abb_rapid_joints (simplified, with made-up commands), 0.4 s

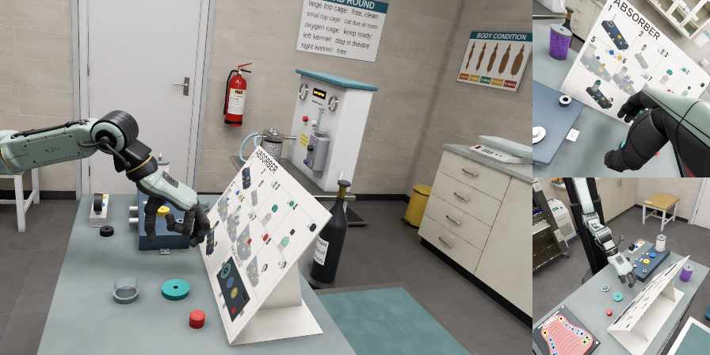R joints -9 20 91 10 -76 -16, 680 147 92, -1 1 -100, 91 42 0, 72, tips 20 11 149, 30 101 150, 8 101 150, -13 48 79. Torso joints 791. Base. Camera 1038 -528 524, -23 92 -33, 95 29 15
MoveAbsJ [-8.7,19.5,91.4,10.4,-75.6,-15.5], v10, fine, tool0;
g_MoveTo 71.6;
Set_thumb [19.7,10.6,148.8];
Set_index [30.4,101.3,150.1];
Set_middle [8.4,101.5,149.9];
Set_ring [-13.5,48.3,79.3];
Set_torso [791.5];
Set_base [0.0,0.0,0.0];

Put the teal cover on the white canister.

MoveAbsJ [-3.2,23.3,81.2,10.1,-69.0,-16.4], v200, fine, tool0;
g_MoveTo 71.8;
Set_thumb [19.6,11.1,148.8];
Set_index [30.3,101.2,150.2];
Set_middle [8.4,101.7,149.9];
Set_ring [-13.5,48.2,78.7];
